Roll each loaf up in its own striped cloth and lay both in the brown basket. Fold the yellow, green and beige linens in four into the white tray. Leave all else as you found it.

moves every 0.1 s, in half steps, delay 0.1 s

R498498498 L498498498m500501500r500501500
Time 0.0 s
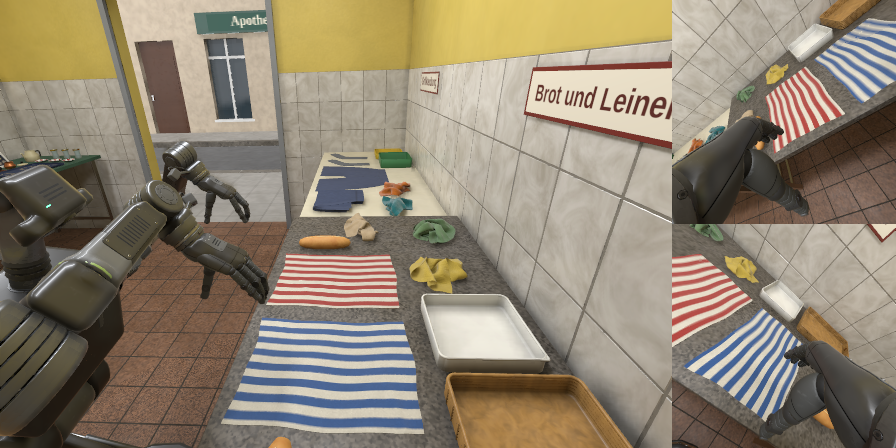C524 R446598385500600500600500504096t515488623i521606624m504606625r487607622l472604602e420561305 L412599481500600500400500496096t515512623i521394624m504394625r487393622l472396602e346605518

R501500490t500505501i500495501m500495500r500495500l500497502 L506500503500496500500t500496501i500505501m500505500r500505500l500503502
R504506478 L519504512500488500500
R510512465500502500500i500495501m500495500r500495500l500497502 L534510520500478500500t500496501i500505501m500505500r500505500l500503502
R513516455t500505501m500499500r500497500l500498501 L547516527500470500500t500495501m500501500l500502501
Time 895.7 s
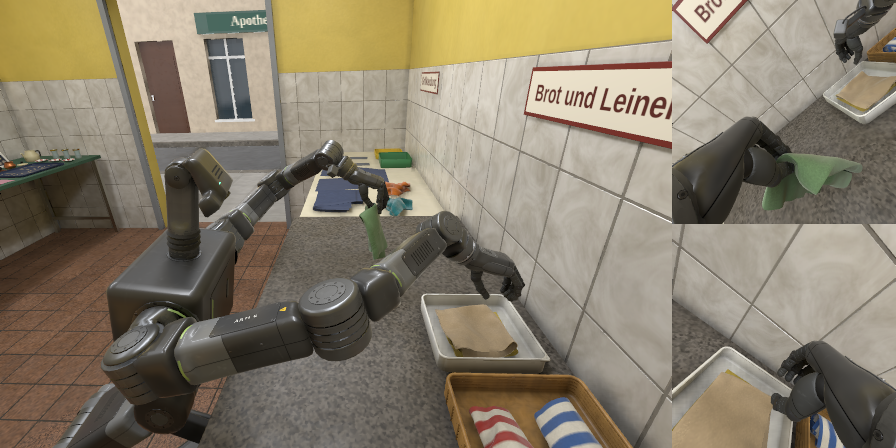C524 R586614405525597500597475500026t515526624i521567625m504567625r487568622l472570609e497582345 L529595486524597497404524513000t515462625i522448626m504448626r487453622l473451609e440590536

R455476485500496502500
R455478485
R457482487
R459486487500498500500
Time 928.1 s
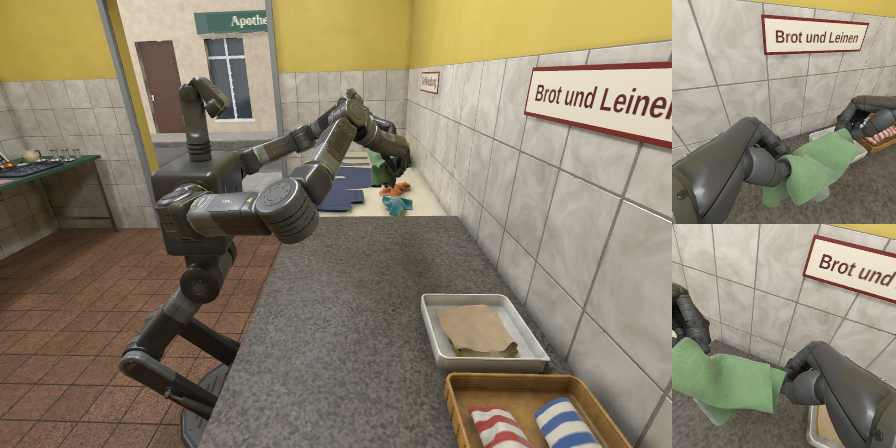C524 R540560477517589542598481500000t513546624i521553626m503553626r487547621l472549609e476557392 L537555512503577437402513513000t514462625i522449626m503447626r487453622l473451609e462559595

hold
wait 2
L498496500
hold
L496500500
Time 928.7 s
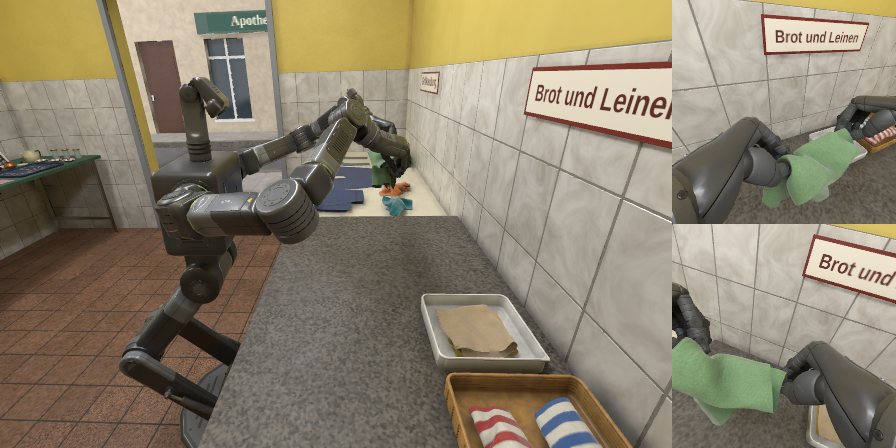C524 R540560477517589542598481500000t513546624i521553626m503553626r487547621l472549609e476557392 L538555512503577437402513513000t514462625i522449626m503447626r487453622l473451609e462559595

R496494500496500500500 L496510498496498500500
R496492500492500499500 L496522498492498499500
R496490502486500498500 L496534496490498501500
R496488502482500500500 L497540494486498500500
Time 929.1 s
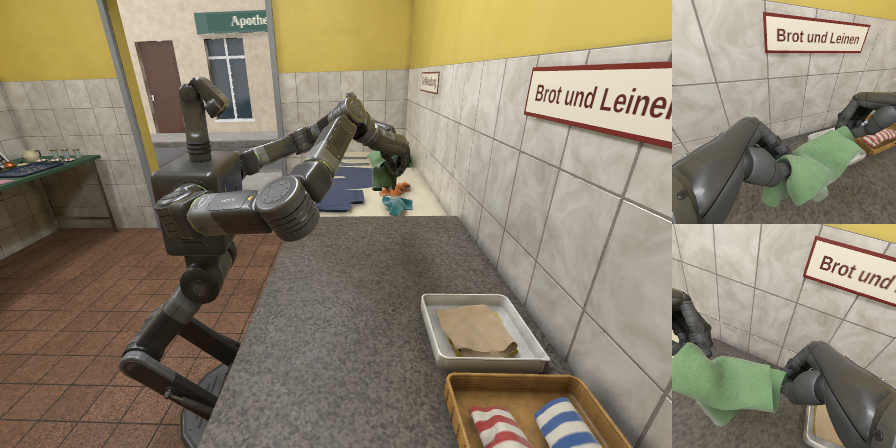C524 R540560477518591537598481501000t513546624i521553626m503553626r487547621l472549609e476555394 L537560511503574433402514511000t514462625i522449626m503447626r487453622l473451609e462562597

R496486502482500498500 L497542490486496500500
R496488502484500498500 L497542488486496500500
R498488500482500498500 L498542484484498500500
R498486500482500498500 L498542482484498500500
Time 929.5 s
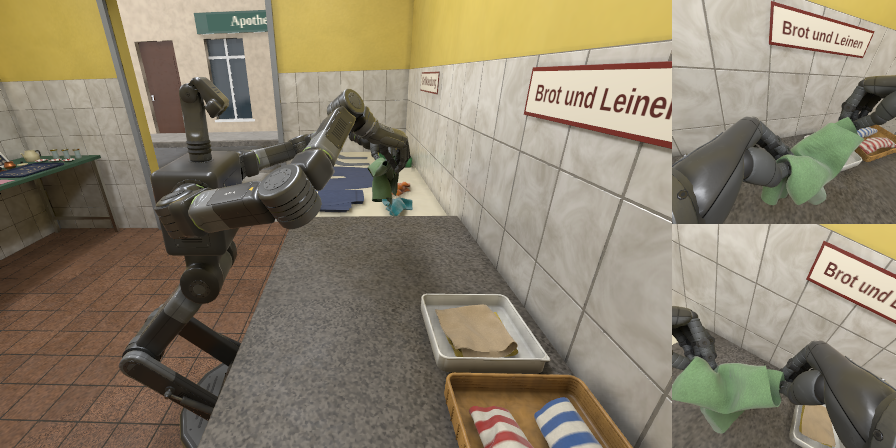C524 R539558477518595525598480504000t513546623i521553626m503553626r487547621l472549609e477551398 L537569508505566425401515507000t514462625i522449626m503447626r487453622l473451609e460570600

R498486502482500498500 L498540480486496502500
R496488502484500498500 L498536478486496502500e498522502
R498490500486500498500 L496528479488498501500
R498492498490500499500 L498518486492498499500
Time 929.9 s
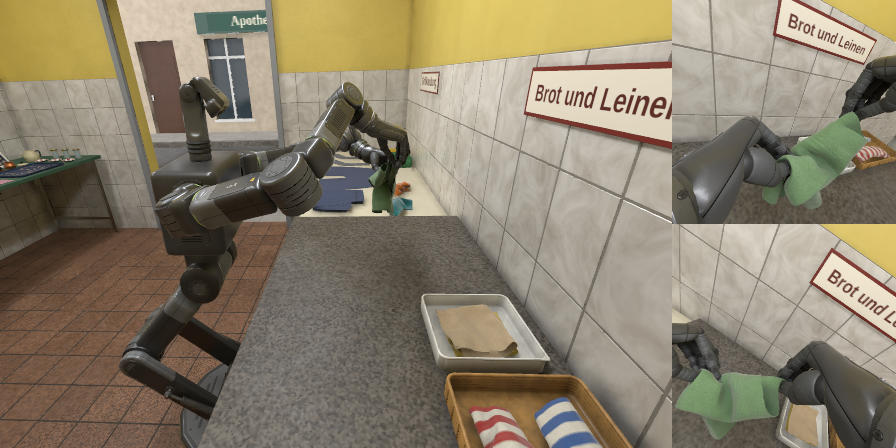C524 R540556477520597514598480506000t513546623i521553626m503553626r487547621l472549609e477546402 L538576504506558419401514503000t514462625i522449626m503446627r487453622l473451609e460575600

L497510492
hold
hold
R496494498
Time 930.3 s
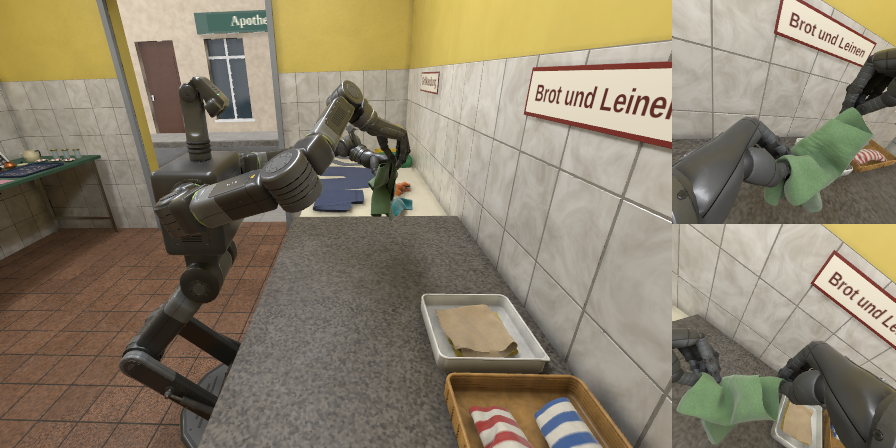C524 R540556477520597512598480507000t513546623i521553626m503553626r487547621l472549609e477546402 L537578503506557418401515502000t514462625i522449626m503446627r487453622l473451609e460576600

L498498500500500500500
Lt504472487i498513494m501506495r500495501l498496501
Lt502495496i499495499m500493498r499483501l497486501
Lt501515500i500480500m500484499r498473502l499479501
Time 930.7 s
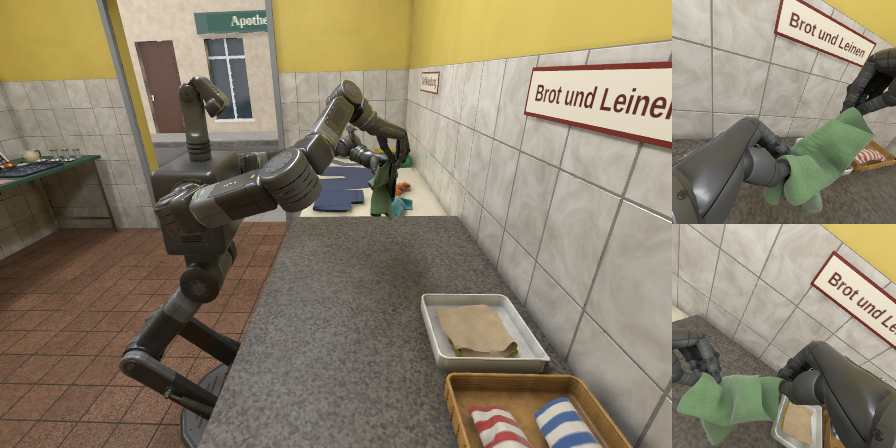C524 R539555477520597512598479507000t513546623i521553626m503553626r487547621l472549609e477546402 L537578503506557418401515502001t514461624i521447626m504443626r487447622l471446610e460576600

Lt501521501i500480500m500487499r501482500l501481500
Lt500521501i500481499m500485500r502492498
Lt500510500i500492499m500492500r502495498l502493499
L498496498t500502500m500496500l501495499
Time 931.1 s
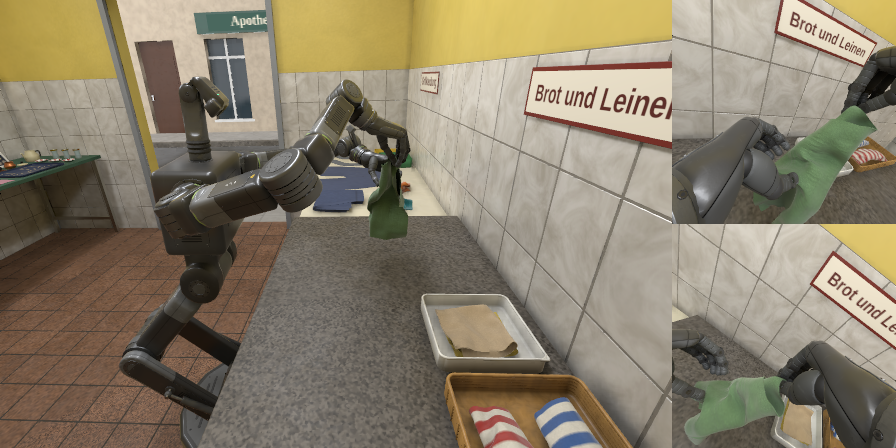C524 R539555477520597512598479507000t513546623i521553626m503553626r487547621l472549609e477545402 L538578503506557418401514502041t515481624i521425625m504426625r488429621l472427610e460576600

hold
hold
hold
hold
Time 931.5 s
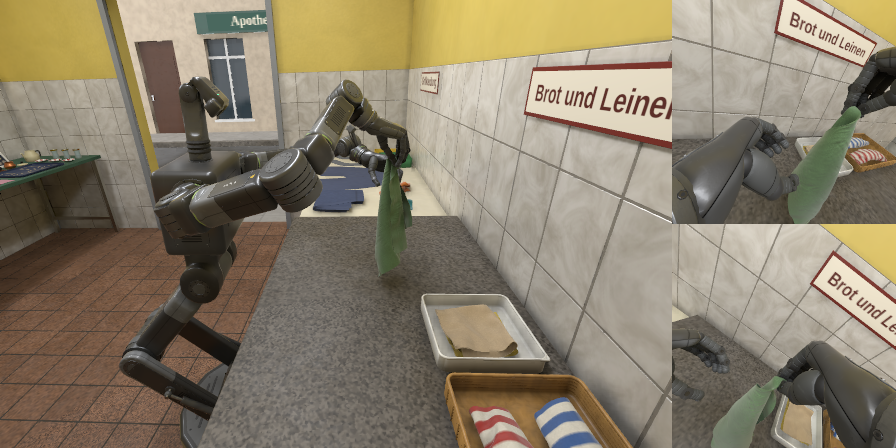C524 R539555477520597512598479507000t513546623i521553626m503553626r487547621l472549609e477546402 L538578503506557418401515502041t515481624i521425625m504425625r488425621l473423609e460576600

hold
hold
hold
hold
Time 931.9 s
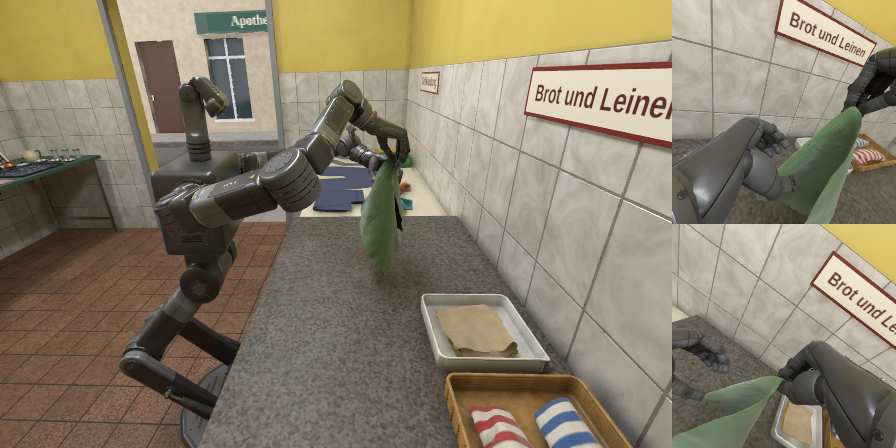C524 R539555477520597512598479507000t513546623i521553626m503553626r487547621l472549609e477546402 L538578503506557418401515502041t515481624i521425625m504425625r488425621l473423609e460576600

L498498498
hold
hold
L496498498
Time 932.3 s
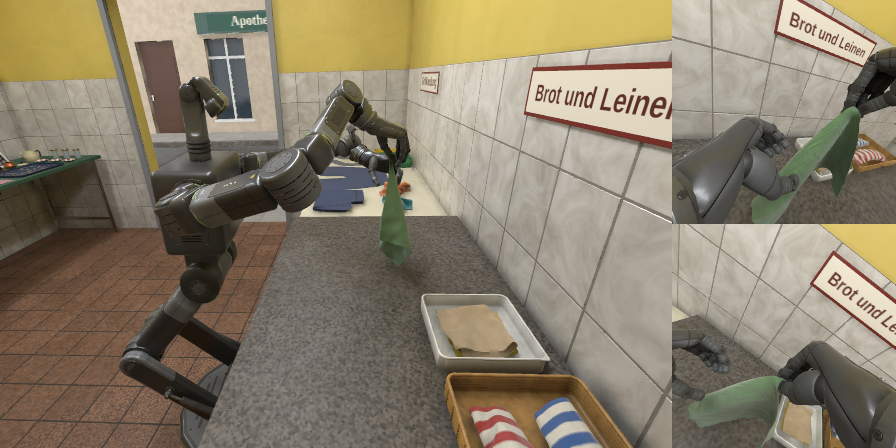C524 R539555477520597512598479507000t513546623i521553626m503553626r487547621l472549609e477546402 L538578503506557418401515502041t515481624i521425625m504425625r488425621l473423609e460576600

hold
L495500508
L492502519502500500500
R498498500 L488504533502500498500
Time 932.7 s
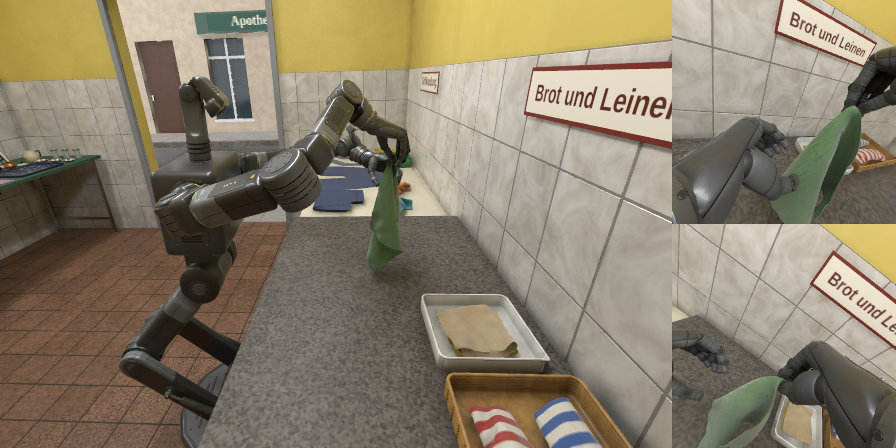C524 R539555477520597512598479507000t513546623i521553626m503553626r487547621l472549609e477546402 L537578505506557418401514502041t515481624i521425625m504425625r488425621l473423609e459577601

L485506541504498498500
L483508544504498498500
L485506545
L485506545502500498500
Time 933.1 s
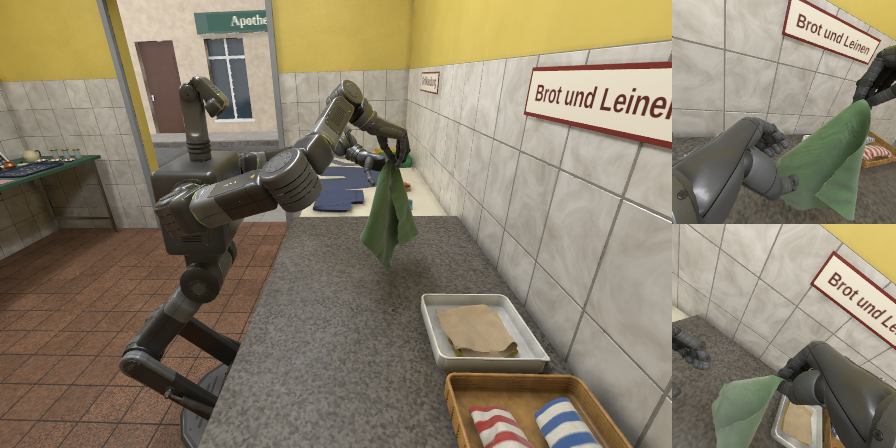C524 R539555477520597512598479507000t513546623i521553626m503553626r487547621l472549609e477546402 L534580514508559420401516502041t515481624i521425625m504425625r488425621l473423609e452578607

L485508545504500496500
L485508545504498496500
L485506543504498498500
L486504535
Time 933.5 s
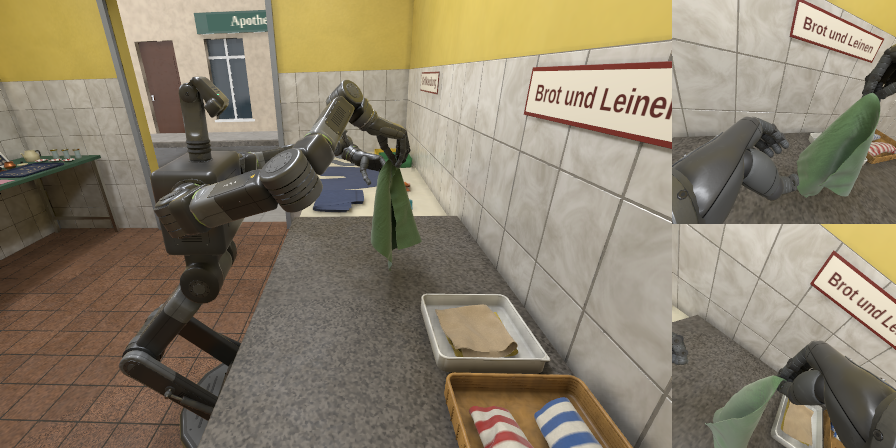C524 R539555477520597512598479507000t513546623i521553626m503553626r487547621l472549609e477546402 L532582524510561421402517501041t515481624i521425625m504425625r488425621l473423609e445578612

L489504523e481494512
L495502511
hold
L498498498
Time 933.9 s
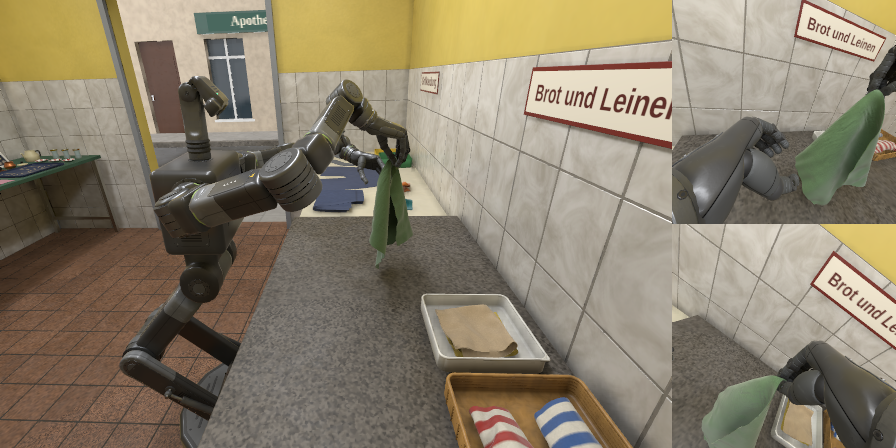C524 R539555477520597512598479507000t513546623i521553626m503553626r487547621l472549609e477545402 L530583528510561422402517501041t515481624i521425625m504425625r488425621l473423609e442578614

hold
L496496498502500498500
hold
L498498498
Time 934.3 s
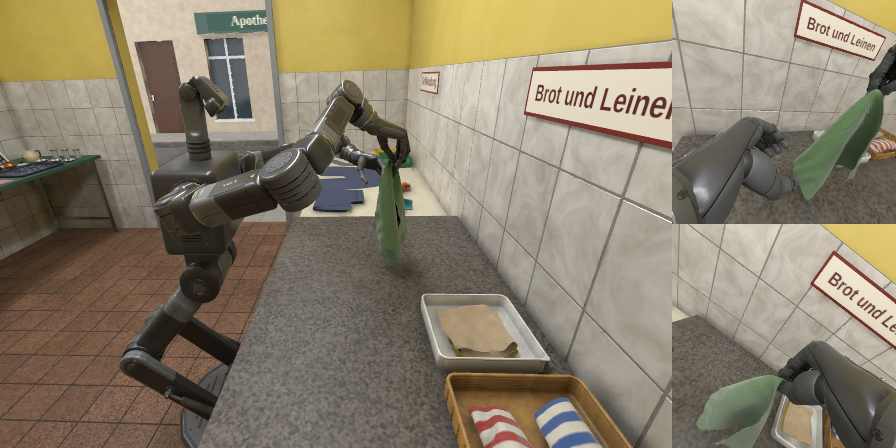C524 R540555477520597512598479507000t513546623i521553626m503553626r487547621l472549609e477545402 L530583528510562422402518501041t515481624i521425625m504425625r488425621l473423609e442578614

hold
hold
hold
hold
